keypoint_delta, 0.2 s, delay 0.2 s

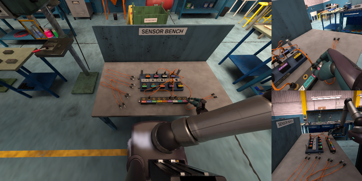R 444 673 342, -38 65 66, 88 3 47, 3, tips 15 34 124, 16 59 126, 7 45 64, -10 43 57, -22 42 52. Base. Head 0 57. Camera 763, 0 84 54, 100 0 0

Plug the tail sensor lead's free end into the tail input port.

R504521528496489508488487505t500508498i501491497m500500500r500501500l500500500 B500500500
